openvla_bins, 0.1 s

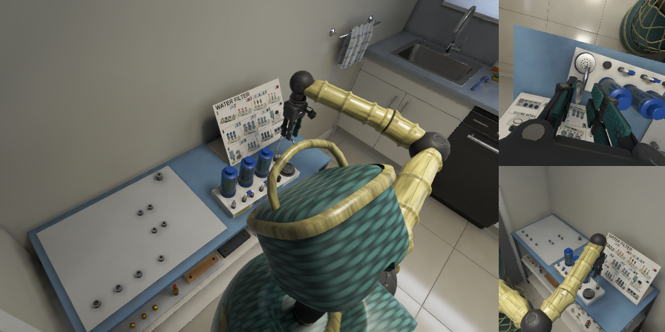R 170 -142 1176, -9 69 72, -76 42 -49, 28. Camera 986, 11 -67 -73

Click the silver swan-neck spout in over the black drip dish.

130 121 115 128 128 128 64
